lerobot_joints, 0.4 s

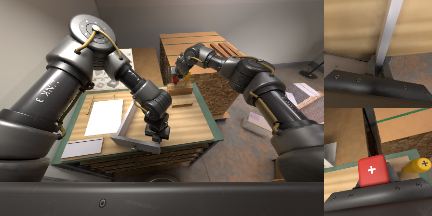R joints 86 11 -88 60 -55 -28 121, 780 -97 1051, 63 9 -77, 14 -99 0, 42. L joints 105 -8 -125 120 -51 -4 21, 349 20 955, 0 0 -100, -19 -98 0, 15. Torso joints 825. Base. Head 0 52. Camera 126 0 1514, 61 0 -79, 0 -100 0
{"right_j1.pos": 85.7, "right_j2.pos": 11.4, "right_j3.pos": -88.3, "right_j4.pos": 60.1, "right_j5.pos": -55.2, "right_j6.pos": -27.9, "right_j7.pos": 120.5, "right_grip.pos": 38, "left_j1.pos": 105.0, "left_j2.pos": -8.3, "left_j3.pos": -124.7, "left_j4.pos": 120.3, "left_j5.pos": -50.7, "left_j6.pos": -4.1, "left_j7.pos": 21.3, "left_grip.pos": 13, "t1.pos": 825.3, "forward.pos": 0.0, "left.pos": 0.0, "turn_left.pos": 0.0, "pan.pos": 0.0, "tilt.pos": 52.1}

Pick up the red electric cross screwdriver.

{"right_j1.pos": 91.8, "right_j2.pos": 11.2, "right_j3.pos": -83.6, "right_j4.pos": 60.5, "right_j5.pos": -64.0, "right_j6.pos": -26.6, "right_j7.pos": 122.7, "right_grip.pos": 29, "left_j1.pos": 104.9, "left_j2.pos": -8.3, "left_j3.pos": -124.7, "left_j4.pos": 120.3, "left_j5.pos": -50.6, "left_j6.pos": -4.4, "left_j7.pos": 21.5, "left_grip.pos": 0, "t1.pos": 825.3, "forward.pos": 0.0, "left.pos": 0.0, "turn_left.pos": 0.0, "pan.pos": 0.0, "tilt.pos": 52.1}
